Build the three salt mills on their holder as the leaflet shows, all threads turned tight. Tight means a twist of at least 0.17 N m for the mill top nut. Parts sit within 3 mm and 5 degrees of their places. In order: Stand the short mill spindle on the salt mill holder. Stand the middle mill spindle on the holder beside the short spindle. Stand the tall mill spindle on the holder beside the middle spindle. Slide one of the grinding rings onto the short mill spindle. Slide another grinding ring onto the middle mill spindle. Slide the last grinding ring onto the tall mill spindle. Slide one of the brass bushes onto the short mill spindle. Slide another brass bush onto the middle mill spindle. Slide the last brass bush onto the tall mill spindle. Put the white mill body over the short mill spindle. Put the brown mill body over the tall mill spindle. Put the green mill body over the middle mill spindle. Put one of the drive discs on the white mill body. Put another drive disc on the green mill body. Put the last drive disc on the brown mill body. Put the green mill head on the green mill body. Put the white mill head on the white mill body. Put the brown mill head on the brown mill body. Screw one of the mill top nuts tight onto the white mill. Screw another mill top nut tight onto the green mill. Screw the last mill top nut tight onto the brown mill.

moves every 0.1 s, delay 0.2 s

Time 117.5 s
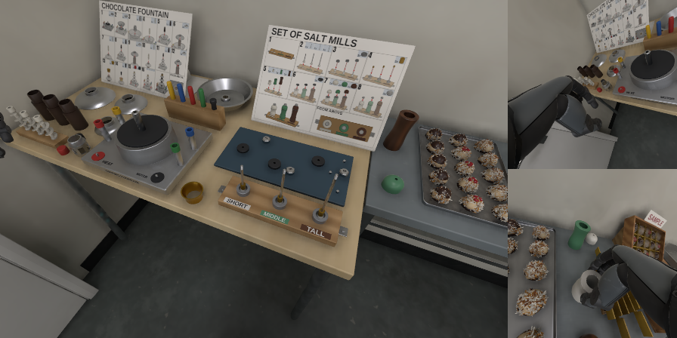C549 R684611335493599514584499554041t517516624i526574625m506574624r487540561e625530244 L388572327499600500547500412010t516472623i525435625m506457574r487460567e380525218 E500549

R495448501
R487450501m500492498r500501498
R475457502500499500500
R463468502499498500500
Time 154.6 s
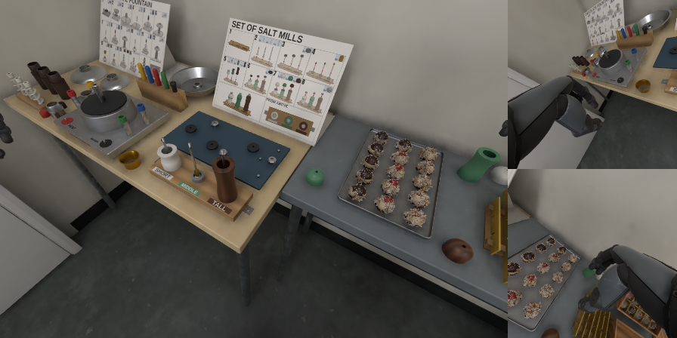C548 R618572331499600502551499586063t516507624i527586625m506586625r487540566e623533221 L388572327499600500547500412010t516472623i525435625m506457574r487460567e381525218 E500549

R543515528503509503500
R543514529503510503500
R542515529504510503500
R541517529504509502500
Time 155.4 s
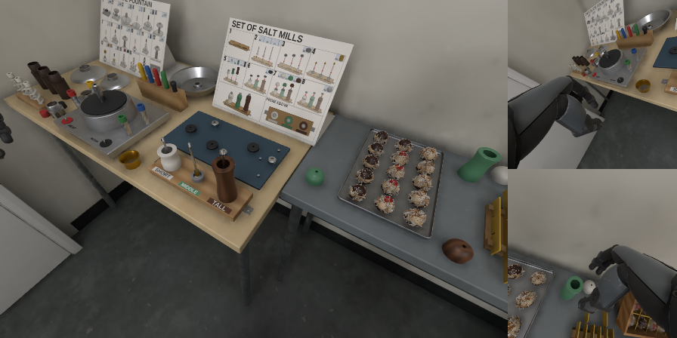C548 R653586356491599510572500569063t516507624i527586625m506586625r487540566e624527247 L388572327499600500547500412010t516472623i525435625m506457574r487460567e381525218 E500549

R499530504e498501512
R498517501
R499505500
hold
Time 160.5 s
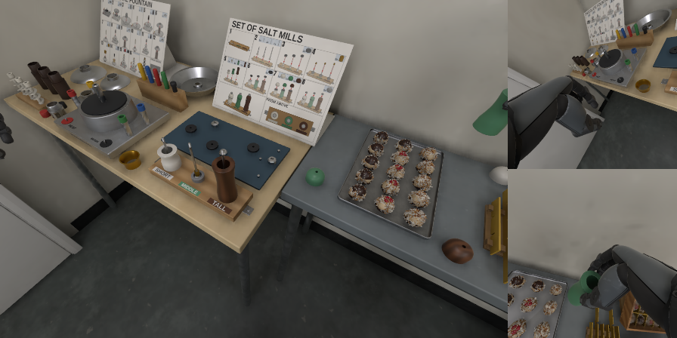C548 R633567361491599513574499567043t517515624i526574625m506574625r487542557e623524249 L388572327499600500547500412010t516472623i525435625m506457574r487460567e381525218 E500549

R446497498
R447496498500499500500
R447499498
R447498498500499500500
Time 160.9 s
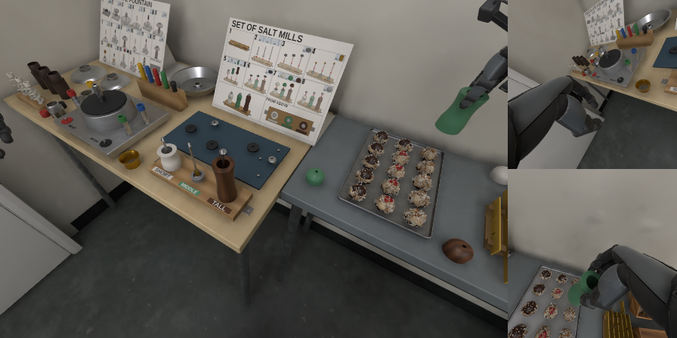C548 R609566360490599512574499568043t517515624i526574625m506574625r486543556e621521251 L388572327499600500547500412010t516472623i525435625m506457574r487460567e380524218 E500549

R447498498
R447497498499498501500
R447497498e485485523
R447497498
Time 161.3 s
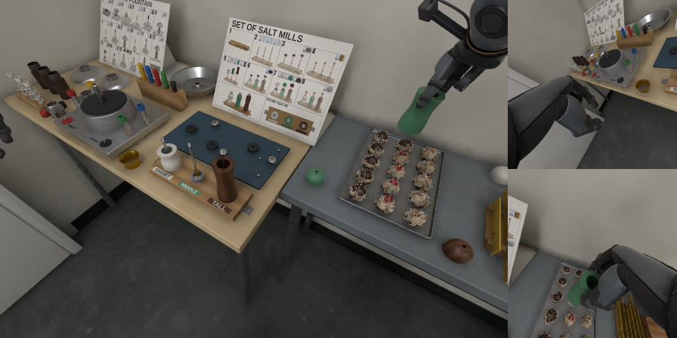C548 R586565359491599512573498568043t517515624i526574625m506574625r486543556e618517258 L388572327499600500547500412010t516472623i525435625m506457574r487460567e380525218 E500549

R447497497500499500500
R447497497
R447497498
R447498498500499501500e471486526
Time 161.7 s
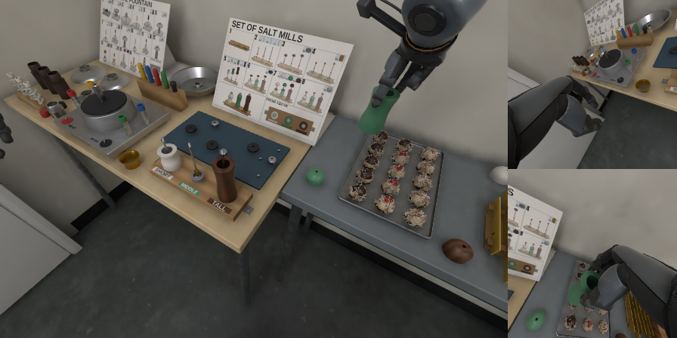C548 R563564358490599512572499570043t517515624i526574625m506574625r486543556e611511269 L388572327499600500547500412010t516472623i525435625m506457574r487460567e381524218 E500549

R447498498e468486525
R447498498500499500500e466488525
R447499497500498500500
R447499497
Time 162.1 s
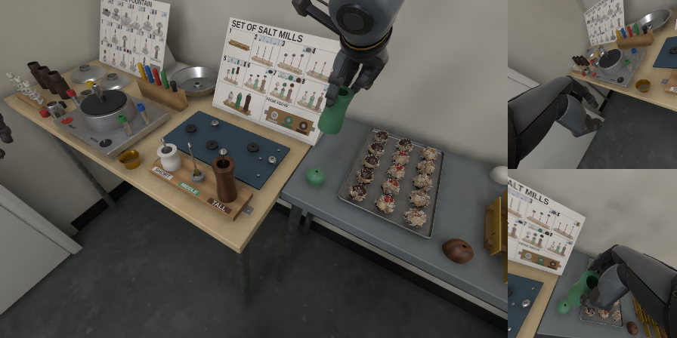C548 R540563356490599511571499570043t517515624i526574625m506574625r486543556e598505281 L388572327499600500547500412010t516472623i525435625m506457574r487460567e381524218 E500549

R447499498
R447499498
R447499498501499501500
R447499497e456498512
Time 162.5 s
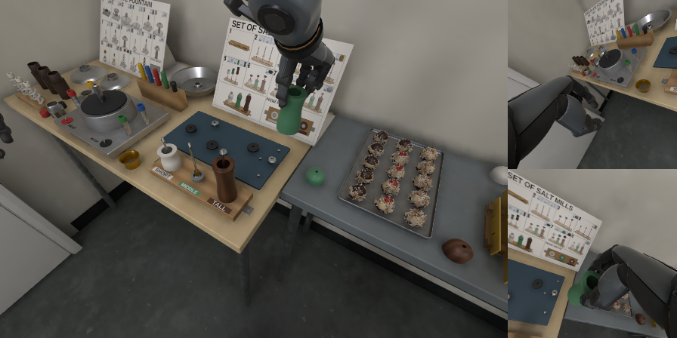C548 R516563355490599511570499571043t517515624i526574625m506574625r486543556e582502291 L388572327499600500547500412010t516472623i525435625m506457574r487460567e381525218 E500549

R448499497500499500500e454499510
R448499497500498500500e453502508
R447499497
R448499498
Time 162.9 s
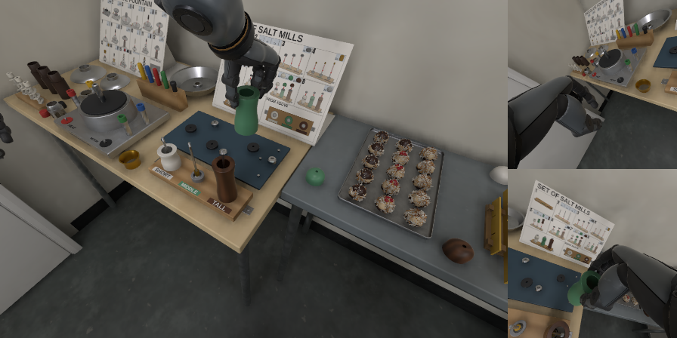C548 R493563354490599511570499572043t517515624i526574625m506574625r486543556e562502297 L388572327499600500547500412010t516472623i525435625m506457574r487460567e381524218 E500549

R448499498
R457504497501499501500
R472511498
R487512500
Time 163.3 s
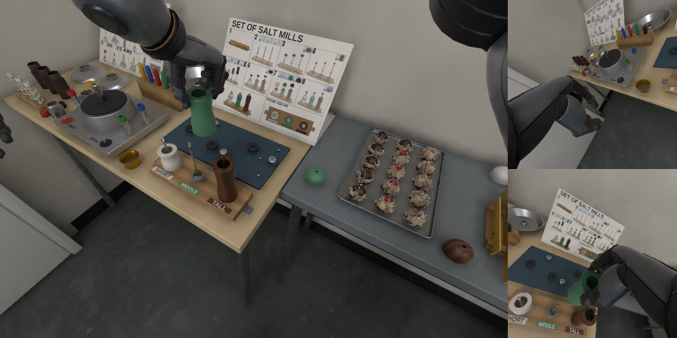C548 R470562353490599511569499573043t517515624i526574625m506574625r486543556e541505299 L388572327499600500547500412010t516472623i525435625m506457574r487460567e381524218 E500549

hold
hold
hold
R500500499
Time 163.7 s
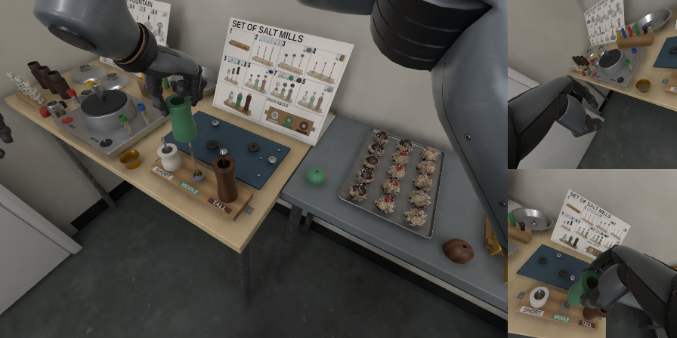C548 R462566353490599511568499573043t517515624i526574625m506574625r486543556e533508299 L388572327499600500547500412010t516472623i525435625m506457574r487460567e381525218 E500549

hold
hold
Rt502517497m500491497
hold
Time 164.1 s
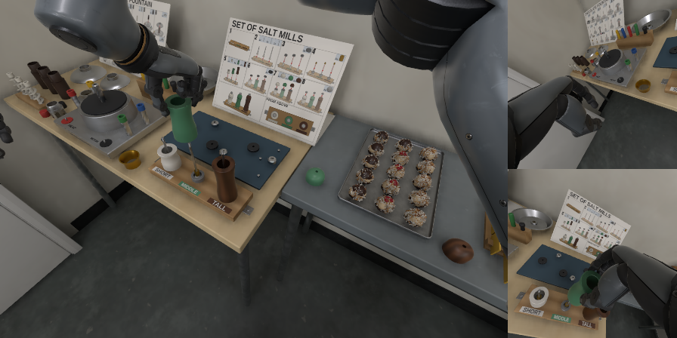C548 R462567353489599511568499573043t517515624i526574625m506574625r486543556e534508299 L388572327499600500547500412010t516472623i525435625m506457574r487460567e381525218 E500549

hold
R500510500499500498500
R500522500498500497500
R500534500498500498500
R500540500
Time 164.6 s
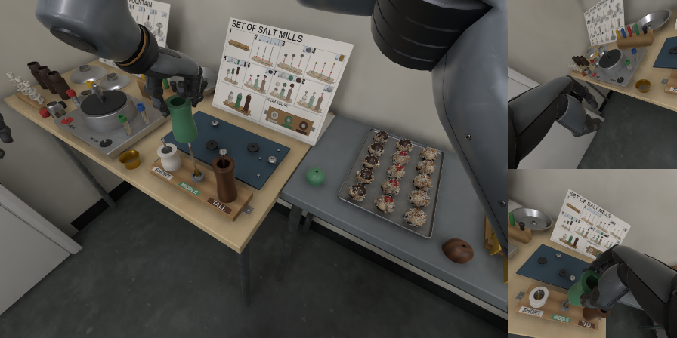C548 R462568353490599511568499573043t517515624i526574625m506573625r486543556e533509299 L388572327499600500547500412010t516472623i525435625m506457574r487460567e381525218 E500549

R500546499
R501546499
R500541499
R500532500
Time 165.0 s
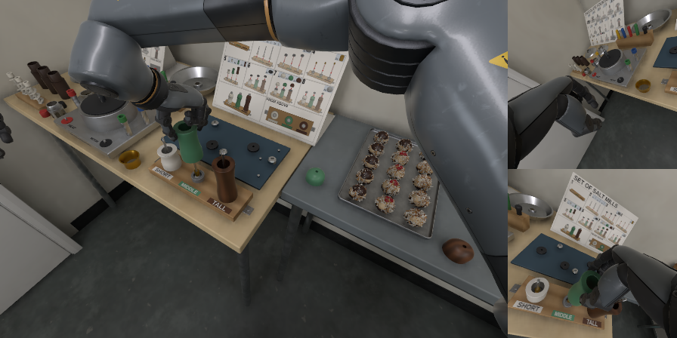C548 R462585353492599509568499573043t517515624i526574625m506573625r486543556e531516302 L388572327499600500547500412010t516472623i525435625m506457574r487460567e381525218 E500549

R500518500
hold
R501499499
hold
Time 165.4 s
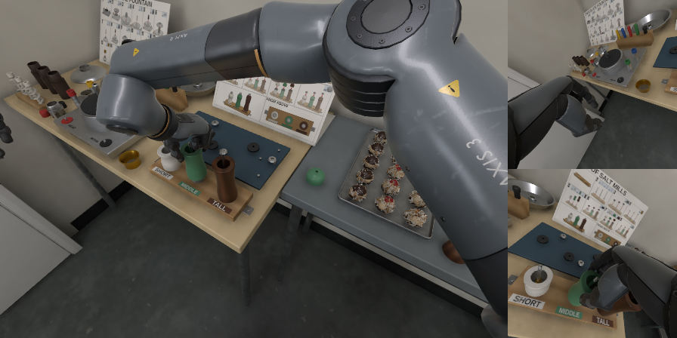C548 R462599353492599509568499573043t517515624i526574625m506573625r486543556e529523304 L388572327499600500547500412010t516472623i525435625m506457574r487460567e381525218 E500549

hold
R501502500501500501500
R501505499
R501508499501500501500
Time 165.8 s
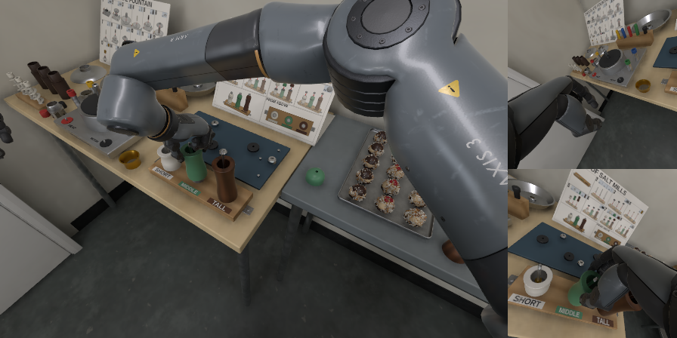C548 R462599353492599509568499573043t517515624i526574625m506573625r486543556e529523304 L388572327499600500547500412010t516472623i525435625m506457574r487460567e381525218 E500549

R500509500
R500510500
R500510500
R501506500
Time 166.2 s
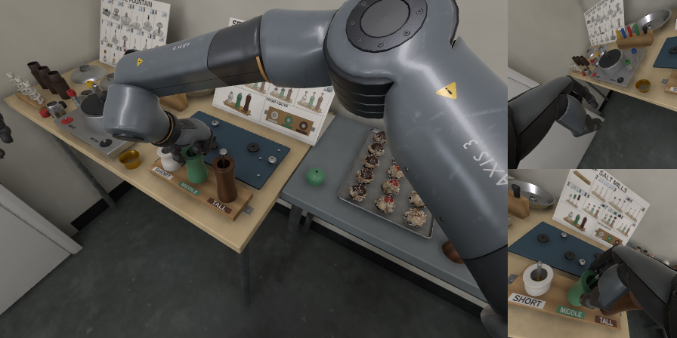C548 R463602353491599511568499573043t517515624i526574625m506573625r486543556e529524305 L388572327499600500547500412010t516472623i525435625m506457574r487460567e381525218 E500549

hold
hold
R500501500
Rt500513499i500494499m500494499
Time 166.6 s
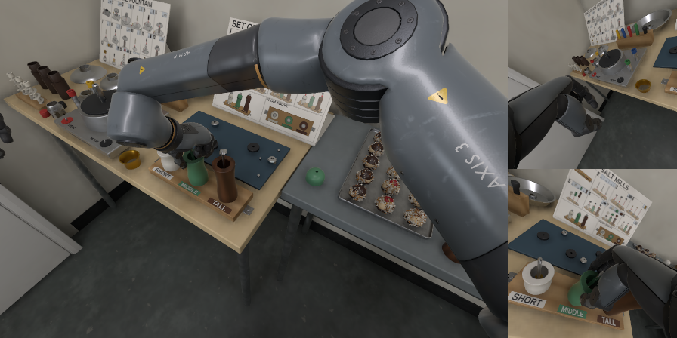C548 R463605353491599511568499573043t517515623i526574625m506573625r486543556e529525305 L388572327499600500547500412010t516472623i525435625m506457574r487460567e381525218 E500549

Rt500504500i500498500m500498500
Rt500499500i500501500m500501500
Rt500499500i500502500m500501500
Rt500499500i500502500m500502500
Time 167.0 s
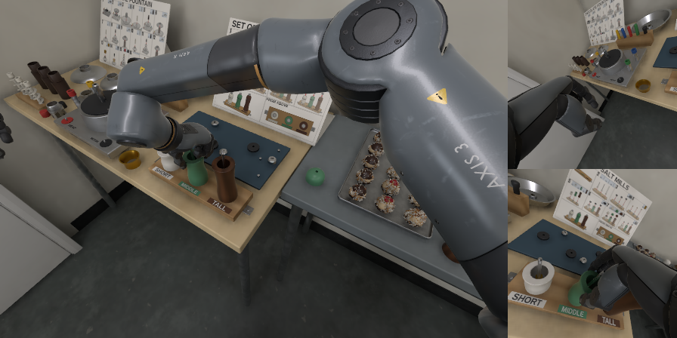C548 R463605353491599511568499573044t517514624i526574625m506573625r486543556e529525305 L388572327499600500547500412010t516472623i525435625m506457574r487460567e381525218 E500549

Rt500498500i500502500m500503500
Rt500495500i501507500m500507500r500499502
Rt500492500i501510500m500510500r500499505
Rt500495500r500497506
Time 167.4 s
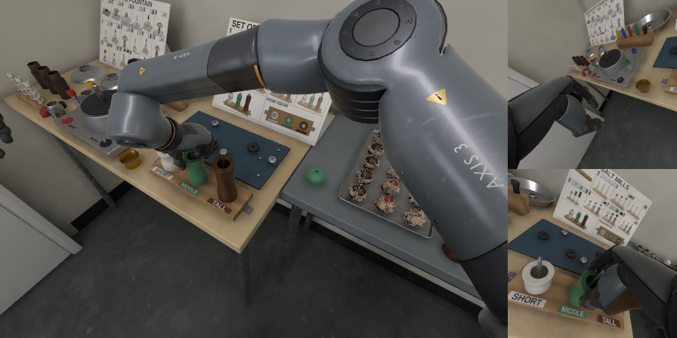C548 R463605353491599511568499573048t517512624i526577625m506576625r486543556e529525305 L388572327499600500547500412010t516472623i525435625m506457574r487460567e381525218 E500549

Rt500499500i500504500r500498507
Rr500499505
Rr500500504
hold
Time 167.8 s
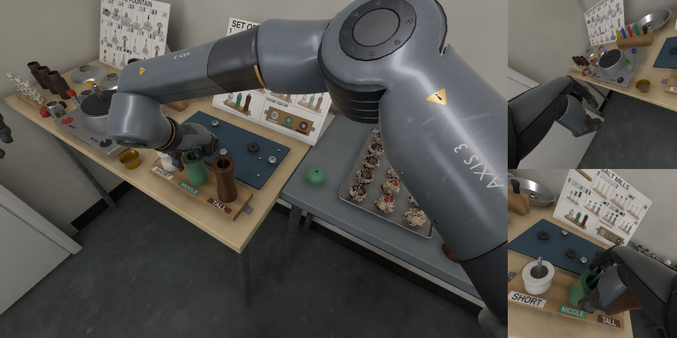C548 R463605353491599511568499573063t517506624i527586625m506585625r487540563e529525305 L388572327499600500547500412010t516472623i525435625m506457574r487460567e381525218 E500549

R500499500
R500497500
R500490500
R501482499
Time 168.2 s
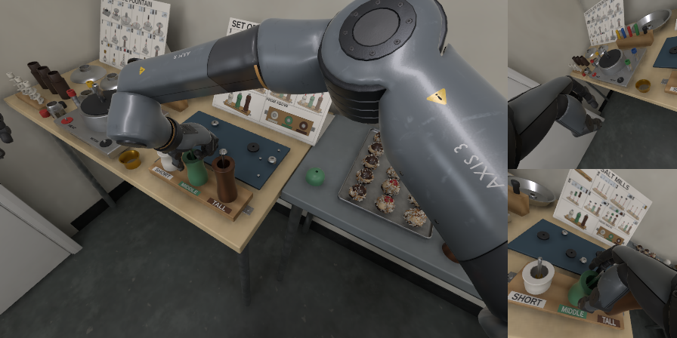C548 R463605353491599511568499573062t517507624i527586625m506586625r487540567e529525305 L388572327499600500547500412010t516472623i525435625m506457574r487460567e381525218 E500549

R501475499
R500472500
R500473500
R500477500
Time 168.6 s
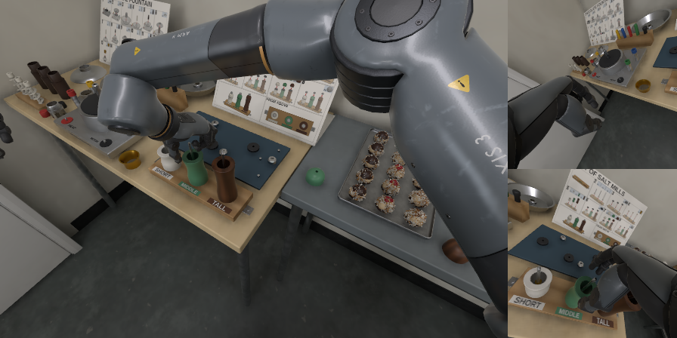C548 R463597353490599511568499573062t517507624i527586625m506586625r487540567e530521304 L388572327499600500547500412010t516472623i525435625m506457574r487460567e381525218 E500549

R500487500
hold
hold
hold
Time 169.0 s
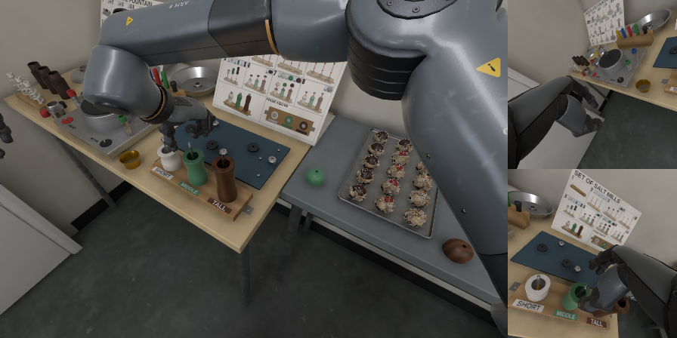C548 R463589352491599511568499573062t517507624i527586625m506586625r487540567e531517303 L388572327499600500547500412010t516472623i525435625m506457574r487460567e381525218 E500549

Rt499498500i500503500m500495498
Rt500492500i501509500m500481490
Rt500485499i501512500m500462470
Rt500483498i501515498m500466461
Rt500487498i501511498m500480463
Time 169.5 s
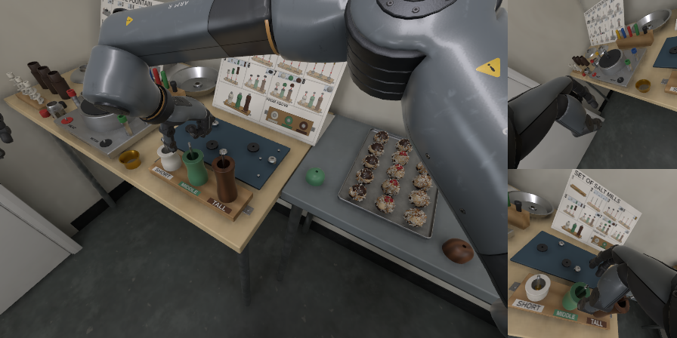C548 R463589352491599511568499573063t517503624i528592625m506572619r487540567e531517303 L388572327499600500547500412010t516472623i525435625m506457574r487460567e381525218 E500549

hold
hold
Rm500499497
hold
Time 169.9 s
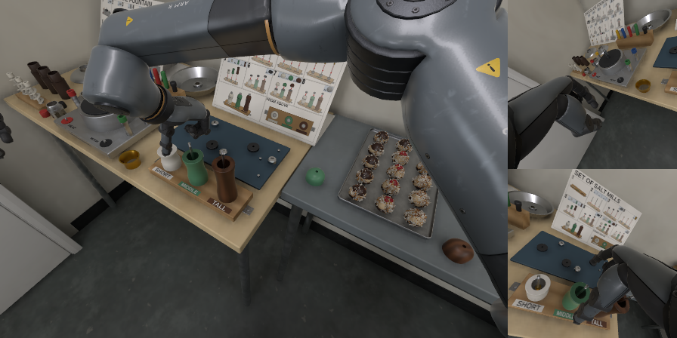C548 R463589352491599511568499573071t517487622i529605623m506544577r487540567e531517303 L388572327499600500547500412010t516472623i525435625m506457574r487460567e381525218 E500549

hold
R511502506500499501500t500507502i499495502m500500499
R522505513500498501500t500514502i499487502
R533508520501496502500t500516499i498484499
R541512524501496502500t500513495i499488498
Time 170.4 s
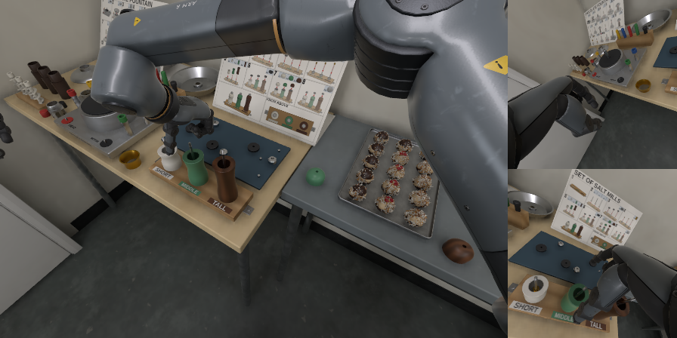C548 R466590354490599511567499574067t517490623i529603624m506544575r487540567e534517304 L388572327499600500547500412010t516472623i525435625m506457574r487460567e381525218 E500549

R543516525501496502500t500511490i499491492
R541520524501495502500t500512486i499489486
R538525522501495503500t500507495i500494496
R536529521501496503500t500504500i500496500m500500498r500500499e527509503
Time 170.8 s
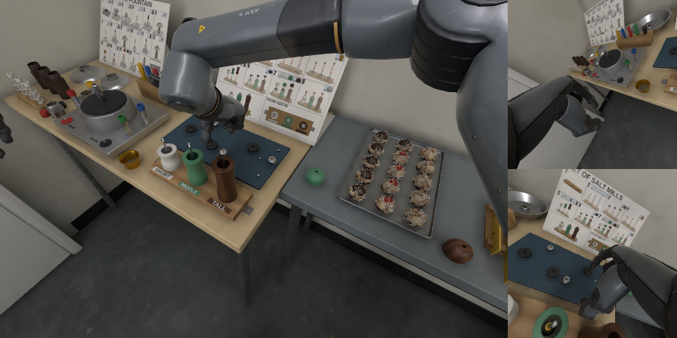C548 R482595365486598511562500578039t517509617i527585620m506544575r487540567e548517307 L388572327499600500547500412010t516472623i525435625m506457574r487460567e380525218 E500549

R536531521501496502500t500501497i500499496m500501500r500500501
R536531521501496502500t500500499i500499498m500500501r500501500
R535532520501496502500t500504498i500497498m500500498r500500498
R531531520502496502500t500500497i500499496m500500501r500500499
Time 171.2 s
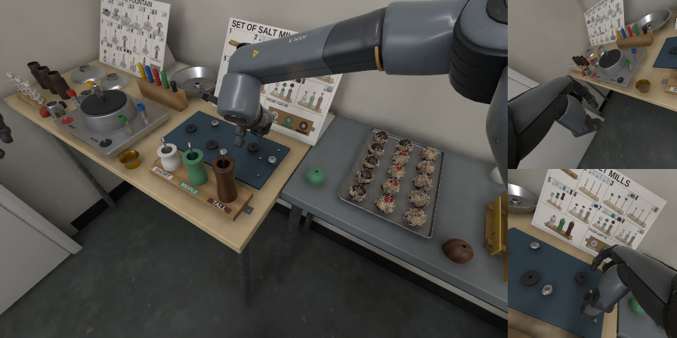C548 R498608374482598511557501582029t517515611i527578613m506544574r487540567e561521308 L388572327499600500547500412010t516472623i525435625m506457574r487460567e381525218 E500549

R514527516t500500499i500499499m500499500
R497522511501499501500t500503500i500497499m500500498r500500499
R491512505t500498500i500502500m500500501r500500501
R496503501t500502499i500498498m500500499r500501500
